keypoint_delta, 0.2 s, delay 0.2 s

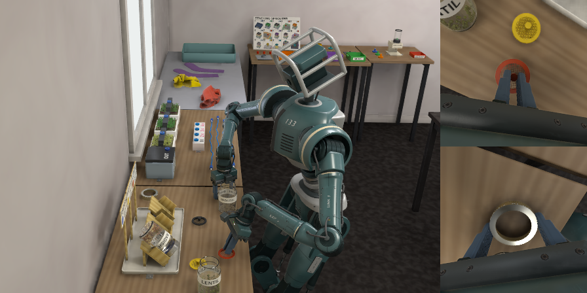R 42 1178 1928, 1 100 0, 86 -1 50, 72. L 53 1132 1474, -38 92 -11, -27 0 96, 12. Base. Camera 1193, 1 44 90, 100 -2 0

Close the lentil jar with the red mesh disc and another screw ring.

R500501500509500505491500495 L495408462503501484506501494 B500500500
